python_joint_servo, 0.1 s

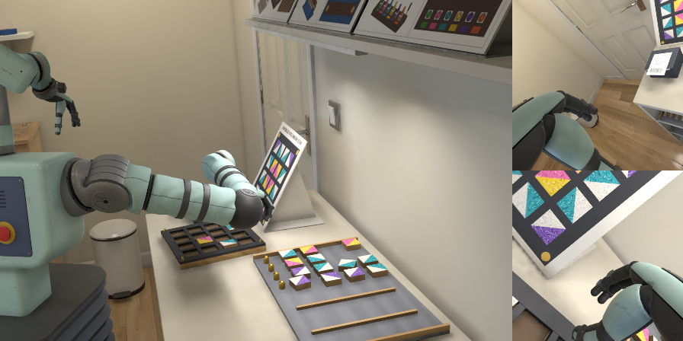R joints 35 64 -26 103 73 -119 128, 505 -433 77, 0 -1 -100, 53 -85 1, 41, tips 13 13 105, 18 66 106, 4 66 106. L joints 146 59 -97 119 126 -88 113, 401 54 379, -1 0 -100, -100 0 1, 81, tips 13 10 103, 18 -89 104, 3 -90 105. Torso joints 256. Base. Camera -1067 -868 717, 92 25 -29, 24 -97 -8
right.servo_j([0.606, 1.122, -0.452, 1.803, 1.270, -2.085, 2.226])
right.gripper.move(0.041)
right.move_thumb(0.013, 0.013, 0.105)
right.move_index(0.018, 0.066, 0.106)
right.move_middle(0.004, 0.066, 0.106)
left.servo_j([2.540, 1.031, -1.700, 2.070, 2.203, -1.540, 1.976])
left.gripper.move(0.081)
left.move_thumb(0.013, 0.010, 0.103)
left.move_index(0.018, -0.089, 0.104)
left.move_middle(0.003, -0.090, 0.105)
torso.move(0.256)
base.move(0.000, 0.000, 0.000)

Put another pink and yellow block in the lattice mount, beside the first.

right.servo_j([0.454, 1.253, -0.359, 1.816, 1.257, -1.929, 2.122])
right.move_thumb(0.013, 0.012, 0.105)
left.servo_j([2.539, 1.031, -1.700, 2.068, 2.202, -1.540, 1.975])
